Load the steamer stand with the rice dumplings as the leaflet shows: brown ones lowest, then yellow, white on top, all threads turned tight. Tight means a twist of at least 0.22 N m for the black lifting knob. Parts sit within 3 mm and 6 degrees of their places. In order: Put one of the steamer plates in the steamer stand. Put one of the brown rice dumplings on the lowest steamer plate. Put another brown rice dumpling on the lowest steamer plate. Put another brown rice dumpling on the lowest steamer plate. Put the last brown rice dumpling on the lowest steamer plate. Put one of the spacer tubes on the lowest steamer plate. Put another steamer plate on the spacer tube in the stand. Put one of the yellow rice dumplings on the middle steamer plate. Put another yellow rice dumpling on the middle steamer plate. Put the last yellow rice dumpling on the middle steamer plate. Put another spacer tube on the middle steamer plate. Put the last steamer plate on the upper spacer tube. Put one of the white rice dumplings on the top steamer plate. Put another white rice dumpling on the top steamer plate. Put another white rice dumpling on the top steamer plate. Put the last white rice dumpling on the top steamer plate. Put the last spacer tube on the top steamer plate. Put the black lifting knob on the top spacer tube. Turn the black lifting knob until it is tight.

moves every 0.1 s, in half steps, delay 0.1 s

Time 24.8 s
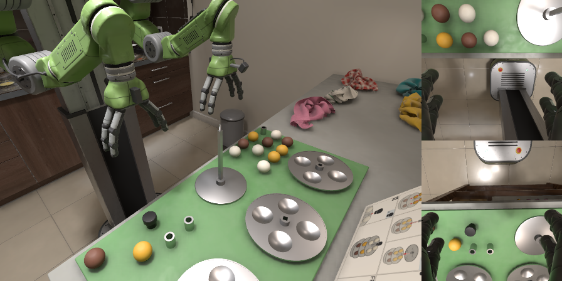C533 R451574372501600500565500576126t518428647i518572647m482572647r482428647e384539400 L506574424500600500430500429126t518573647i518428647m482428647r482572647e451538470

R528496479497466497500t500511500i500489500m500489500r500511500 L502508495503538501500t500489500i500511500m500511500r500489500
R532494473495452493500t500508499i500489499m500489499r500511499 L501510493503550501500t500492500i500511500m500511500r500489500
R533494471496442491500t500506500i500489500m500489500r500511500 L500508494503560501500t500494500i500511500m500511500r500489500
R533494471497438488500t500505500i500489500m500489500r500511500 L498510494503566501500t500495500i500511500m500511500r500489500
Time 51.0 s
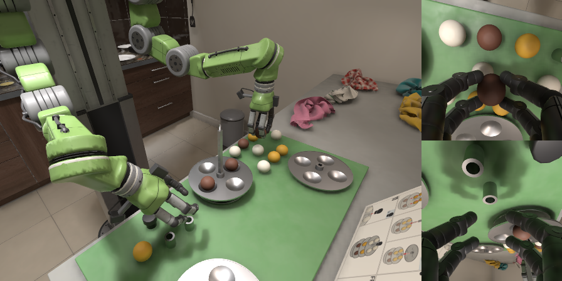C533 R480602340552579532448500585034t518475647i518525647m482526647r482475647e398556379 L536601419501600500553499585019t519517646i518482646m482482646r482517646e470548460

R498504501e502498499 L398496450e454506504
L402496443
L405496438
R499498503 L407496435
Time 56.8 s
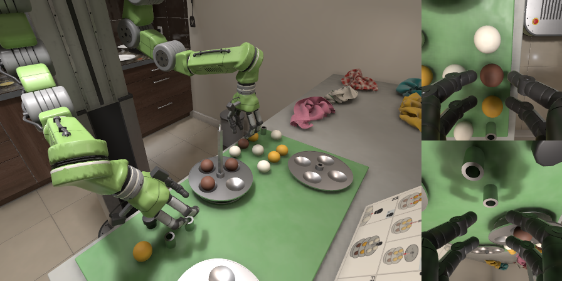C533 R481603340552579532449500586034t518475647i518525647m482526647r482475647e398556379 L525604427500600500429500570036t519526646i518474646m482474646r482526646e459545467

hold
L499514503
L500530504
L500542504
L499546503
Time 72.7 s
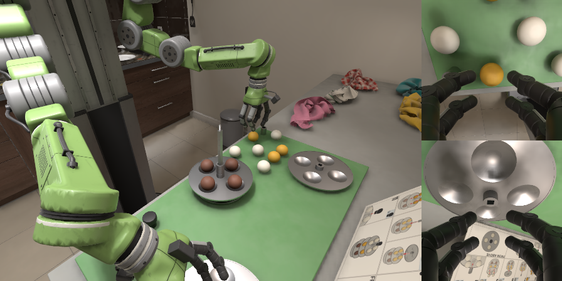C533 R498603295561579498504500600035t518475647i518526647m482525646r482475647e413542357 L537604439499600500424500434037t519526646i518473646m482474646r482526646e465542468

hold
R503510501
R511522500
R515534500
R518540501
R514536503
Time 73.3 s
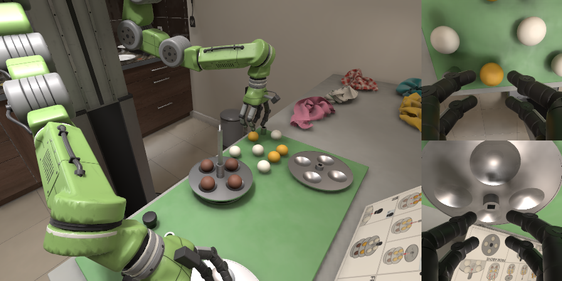C533 R500608295561579498504500600035t518475647i518526647m482525646r482475647e415541355 L537604439500600500424500434037t519526646i518473646m482474646r482526646e465542468

R510522502t500503500i500497500m500498500r500503500
R503510501t500508500i500491500m500492500r500508500
R499504503t500512500i500488500m500489500r500512500
Rt500502499i500496499m500497499r500503499
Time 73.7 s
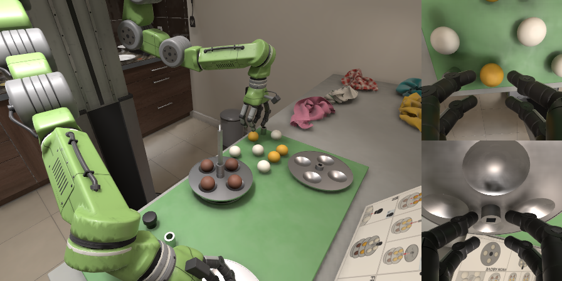C533 R503614295561579498504500600029t518478647i518523647m482523646r482478647e418540353 L537604439499600500424500435037t519526646i518473646m482474646r482526646e465542468

Rt500506498i500490497m500491497r500509497
Rt500508497i500489496m500491497r500510496
R498500501i500491497r500509497
Rt500506498i500493498m500497499r500503499
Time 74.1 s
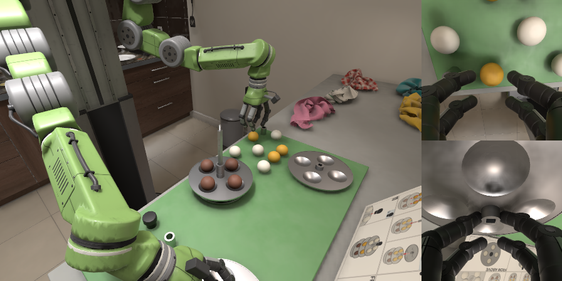C533 R503614295561579498504500600017t518483646i518516646m482512644r482488644e418540353 L537604439500600500424500434037t519526646i518473646m482474646r482526646e465542468

Rt500506498i500492497m500499500r500501500
Rt500507497i500489496m500498499r500502499
R499498503t500509496i500487495m500496498r500504498
R498490501t500510496i500486494m500494497r500506497
R496480502t500509497i500488496m500497499r500503499
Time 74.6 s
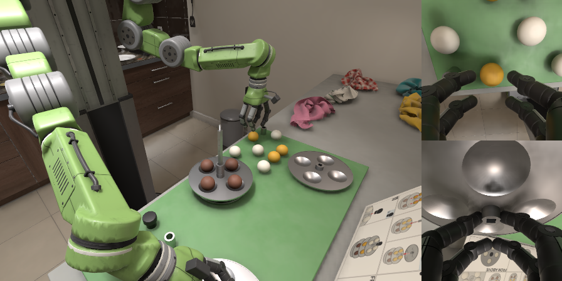C533 R503614295561579498504500600016t518484646i518516646m482507643r482494642e418540353 L537604439499600500424500434037t519526646i518473646m482474646r482526646e465542468

R498464501t500505499i500493498m500503502r500497502
R499452503m500503501
R499434503t500506498i500492498m500501501r500499501
R497420503t500508497i500489496m500498499r500502499
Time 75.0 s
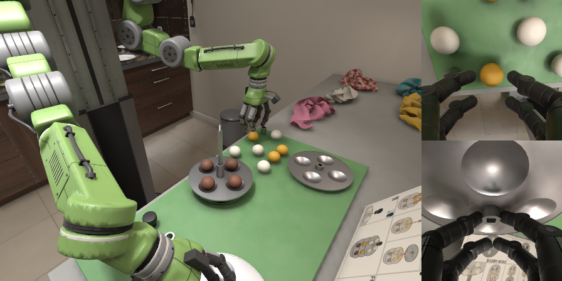C533 R503606295561579498504500600017t518483647i518516646m482509644r482492644e417540355 L537604439499600500424500434037t519526646i518473646m482474646r482526646e465542468

R499402503500498500500t500509496i500487495m500495498r500505498
R499394507500494500500t500510496i500485494m500494497r500506497
R499390518500488500500t500512495i500484493m500493497r500507497
R500394535502480499500t500513495i500482492m500492496r500508496
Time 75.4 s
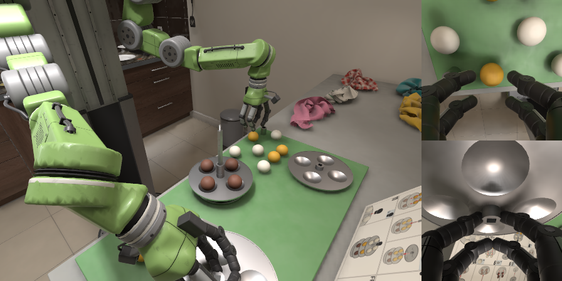C533 R502587296561579499502501600016t518484646i518516646m482507643r482494643e415537357 L537604439499600500424500434037t519526646i518473646m482474646r482526646e465542468

R500404556502474499500
R501416574500468500500
R501434591501466502500
R502446603503464501500
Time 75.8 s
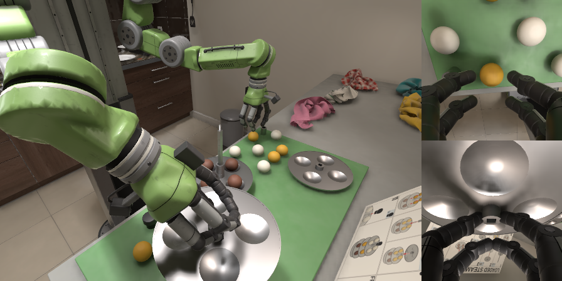C533 R503568308561579510483501599016t518484646i518516646m482506642r482495642e415532359 L537604439499600500424500434037t519526646i518473646m482474646r482526646e465542468

R501458610503460501500
R502464612502458499500
R502468612502458499500e506482530 Le504502498
R502470612503460501500
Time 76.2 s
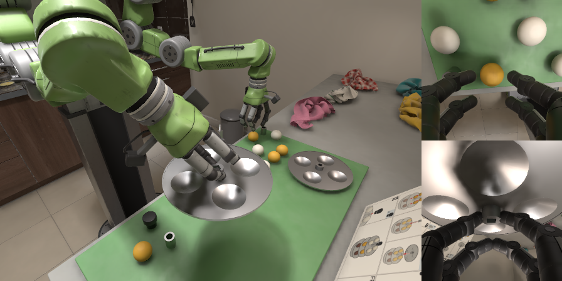C533 R503560331556579526457501590016t518484646i518516646m482506642r482495642e414530366 L537604439499600500424500434037t519526646i518473646m482474646r482526646e465542468

R502472612503460501500
R501476615502460499500
R502480614500464500500
R501486610501468502500
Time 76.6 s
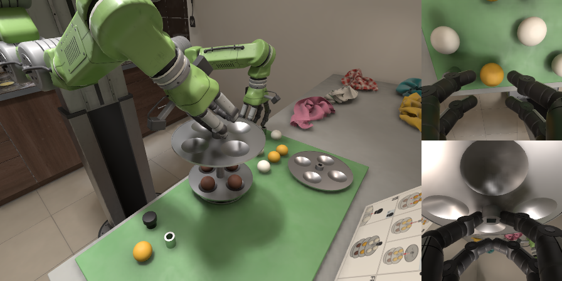C533 R504554355547579540435501576016t518484646i518516646m482506642r482495642e415528373 L537604439499600500424500435037t519526646i518473646m482474646r482526646e465542468

R501498600503472501500
R500508587503478501500
R500514567502484499500
R499514548502488499500
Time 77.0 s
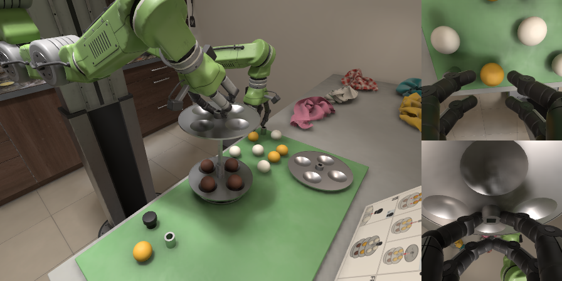C533 R504555375539579548422500563016t518484646i518516646m482506642r482495642e416528381 L537604440499600500424500435037t519526646i518473646m482474646r482526646e465542468

R498514531
R497514519500496500500
R497508508
hold
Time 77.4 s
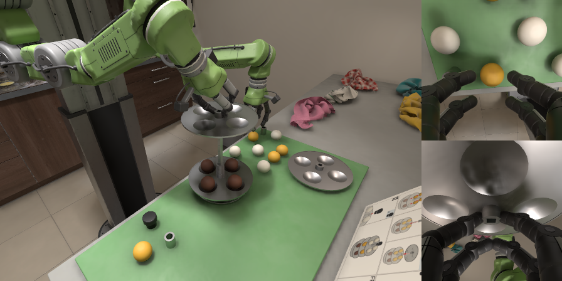C533 R505558381537579549420500559016t518484646i518516646m482506642r482495642e415530383 L537604440499600500424500435037t519526646i518473646m482474646r482526646e465542468

hold
hold
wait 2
R495498498
hold
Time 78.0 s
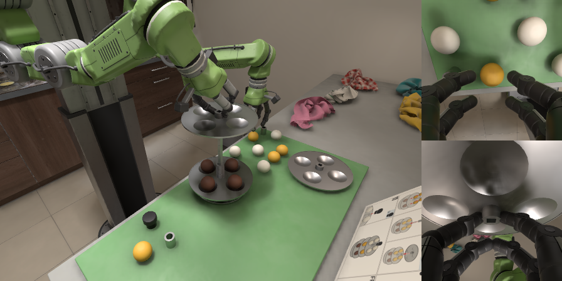C533 R505558381536579550420500559016t518484646i518516646m482506642r482495642e416530384 L537604440499600500424500434037t519526646i518473646m482474646r482526646e465542468

hold
hold
R498500501500504500500
R498504501500508500500
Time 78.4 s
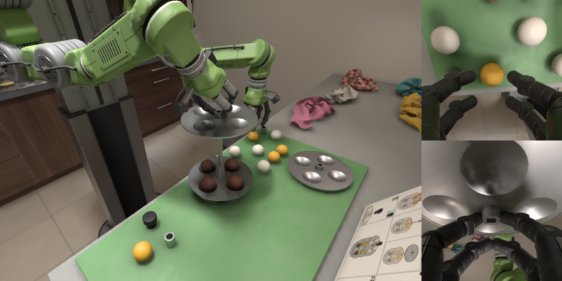C533 R504558380537579550420500559016t518484646i518516646m482506642r482495642e415530384 L537604440499600500424500434037t519526646i518473646m482474646r482526646e465542468

R496510502
R496514500
R497516499
R497520499
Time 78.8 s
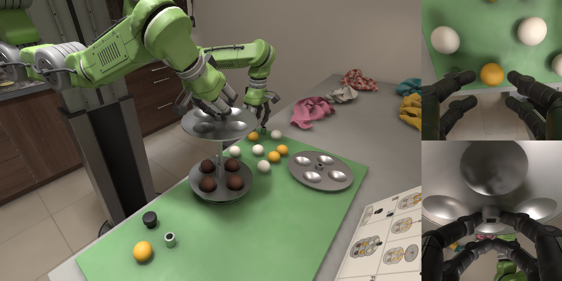C533 R504561380538579548422500562016t518484646i518516646m482506642r482495642e414532384 L537604440499600500424500435037t519526646i518473646m482474646r482526646e465542468

R498522501
R496526502
R496534502
R496546502
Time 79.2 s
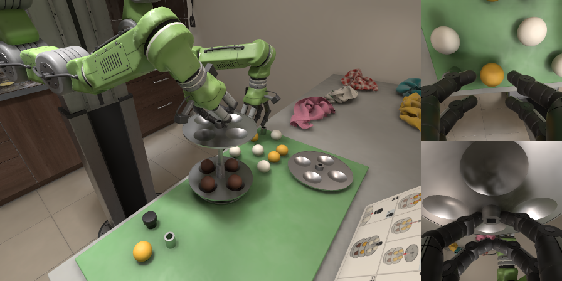C533 R505566380538579548422500562016t518484646i518516646m482506642r482495642e414535384 L537604439499600500424500435037t519526646i518473646m482474646r482526646e465542468

R496568500
R496586500
R496590500
R496580502
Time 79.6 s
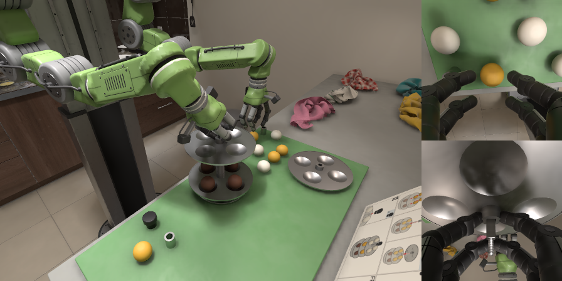C533 R505580380538579549421500562016t518484646i518516646m482506642r482495642e413541385 L537604440499600500424500435037t519526646i518473646m482474646r482526646e465542468

R496556502
R496530502
R496512500
hold
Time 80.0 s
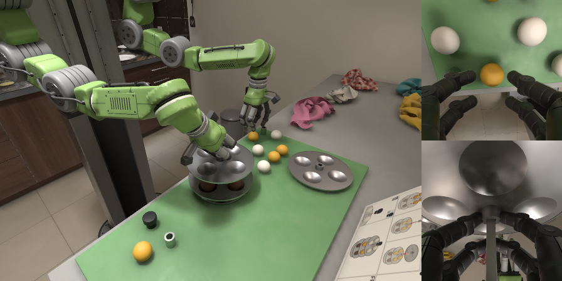C533 R505592380538579549421500562016t518484646i518516646m482506642r482495642e412545385 L537604439499600500424500435037t519526646i518473646m482474646r482526646e465542468

Rt500513494i500483494
R496498502
Rt500510496i500487496m500495498r500505498 L496500502
R496500502t500504499i500496498m500498499r500502499 L496512502
R496502502t500499500i500501500m500501500r500499500 L496528500
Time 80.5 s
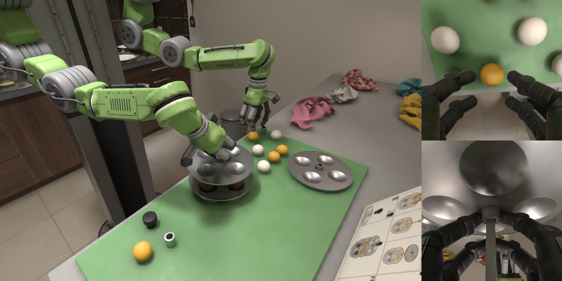C533 R505593380538579548422500562016t518484646i518515646m482506642r482495642e412546386 L537605440499600500424500435037t519526646i518473646m482474646r482526646e465542468

Rt500499500i500501500m500501500r500499500 L496542500
Rt500498500i500502500m500502500r500498500 L496546500
Rt500498500i500503500m500502500r500498500 L498540501
Rt500495500i500507500m500508501r500492501 L498528501t500498500i500502500m500502500r500498500
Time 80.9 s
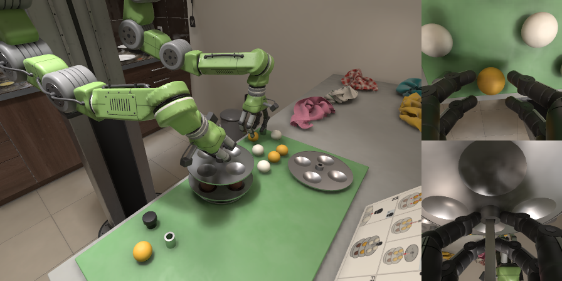C533 R504593380538579548422500562019t518481647i518517646m482508643r482493643e412546386 L536613440499600500424499434037t519526646i518473646m482474646r482526646e465545468

Rt500491500i500511501m500513503r500486503 L498514501t500493500i500508500m500507500r500492500
R496500500t501491500i500512501m500513503r500486503 Lt500489500i500511500m500511500r500489500
R494494496t501493500i500511501m500509502r500490502 L497500499t500493500i500508500m500507500r500493500
R489484489t500499500m500505501r500494501 Lt500498499i500504499m500504499r500496499
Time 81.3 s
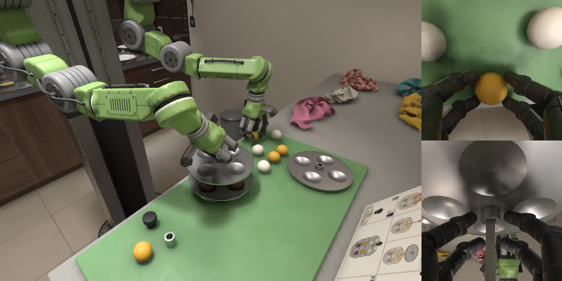C533 R504593380538579548422500562035t518473646i518524646m482519645r482481645e412546386 L536617440499600500424500435024t519520646i518479646m482479646r482520646e465547468

R481464480t500502500i500502500m500503501 Lt500498499i500505498m500505498r500496498
R474450470t500501500i500498500 Li500504498
R466438460498500501500t500504499i500492499m500495499r500505499 Lt500498499i500502499m500503499r500498499
R457438449495500504500t500501500i500496500m500502500r500498500 L498496501t499499499i500501499m500501499
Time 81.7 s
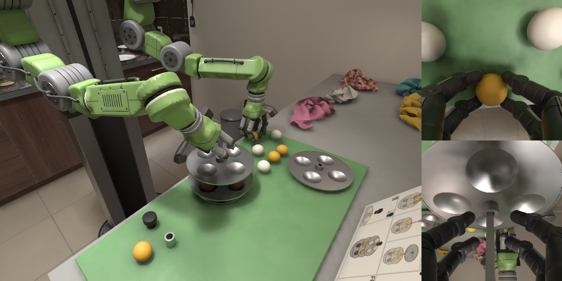C533 R501587376538579548422500562041t518473646i518530646m482524646r482476646e410544384 L536617440499600500424500434022t519519646i518481646m482481646r482518646e465547468

R447454436489500509500 L498490501
R438480424483498516500r500496501 L498480501
R434506420478498520500 L498462501t500499500
R433524418474500522500 L497444499m500502500
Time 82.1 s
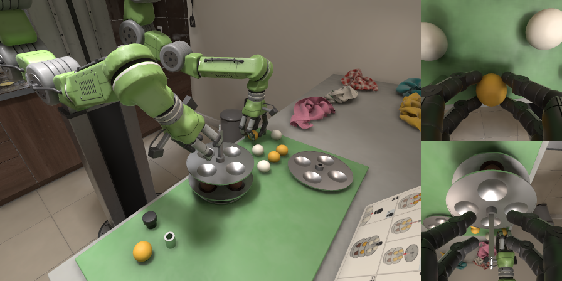C533 R491578363534584542422500562036t519474646i518526646m482526646r482474646e408539381 L536615440500600500424500434022t518519646i518481646m482480646r482518646e465546468

R434536420473500522500 L498426494
R434544421471500523500 L497416488t500498499m500503499e507478495
R435550423471500523500e500512496 L495422467t500496499i500504499m500505499r500496499e513488486
R435552423471500523500e493520494 L496432443
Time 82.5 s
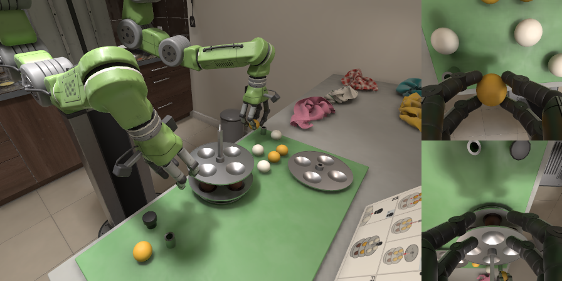C533 R477585346520595525422500562036t519474646i518526646m482526646r482474647e406540379 L536601438500600500424500434022t518519646i518481646m482481646r482518646e465541468

R438552424472500521500 L495448417500502500500i500505499
R442552429475500519500 L493468401t500498500i500503500m500504499
R450546439480500515500 L490478394500502500500t500499500i500502500m500503499r500498499
R460542452485500511500 L486484391498502501500r500497499
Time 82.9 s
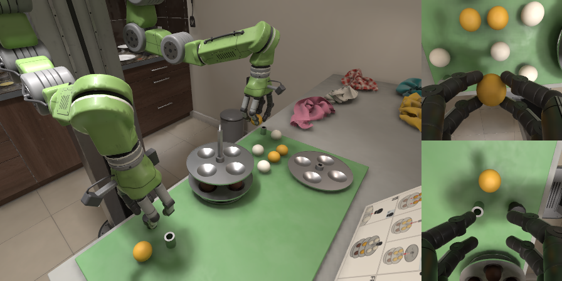C533 R463597330505600507422499562036t519474646i518526646m482526646r482474647e404545378 L535590422500600500424500435020t518518646i518482646m482481646r482518646e469537461

R475532471490500507500 L478488392498504501500t500498499i500503499m500504499
R486522488 L472488397t500497499i500504499r500496499
R495512498 L464488400
L458488400497502499500
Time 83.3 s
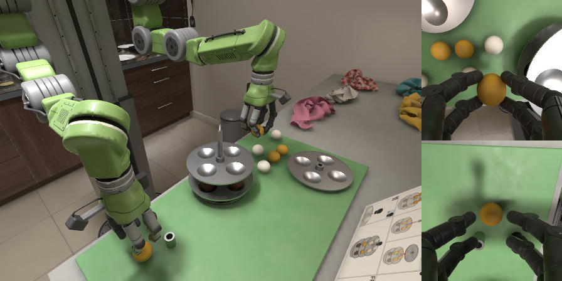C533 R458604322500600501422499563036t519474646i518526646m482526646r482474647e403548377 L532588399500600501423500437020t519518646i518482646m482482646r482518646e474533450

L453488403
L450490406498502501500
L450496417498502501500
L454504433
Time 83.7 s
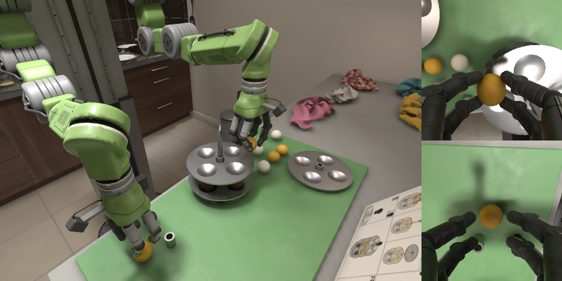C533 R458605322500600500422500562036t519474646i518526646m482526646r482474647e403549377 L522586379500600501422500438020t519518646i518482646m482482646r482517646e474528438

L462516457
L470524480
L480524500
L490518507t500499499i499501499m499503499r499498499
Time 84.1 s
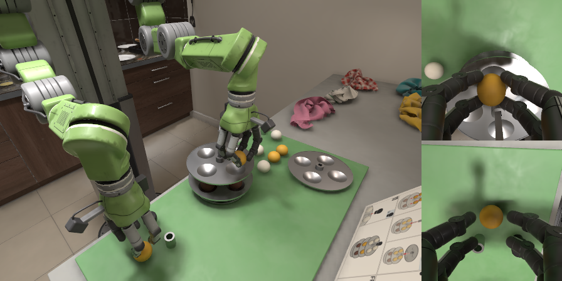C533 R458605322500600500422500563036t519474646i518526646m482526646r482474647e403549377 L514589368500600501422500438019t519518646i518482646m482482646r482517646e472528433

L496510506
R499498503 Lr499499500
Li499502500
Li499502500m499502499r499498500
